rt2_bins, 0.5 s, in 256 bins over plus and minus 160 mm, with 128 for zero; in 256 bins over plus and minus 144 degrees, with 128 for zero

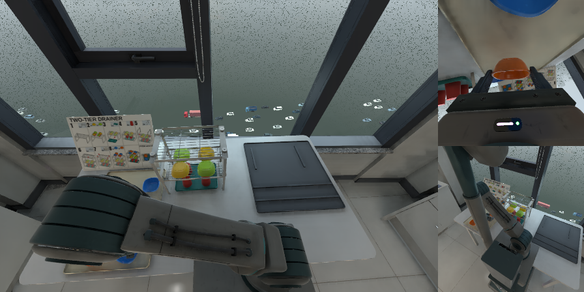R 275 480 73, 65 30 -70, -20 95 22, 81. Base. Camera 1 146 790, 66 -4 -75, -6 -100 0

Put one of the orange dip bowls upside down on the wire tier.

0 155 152 139 152 143 106 73 128 128 128
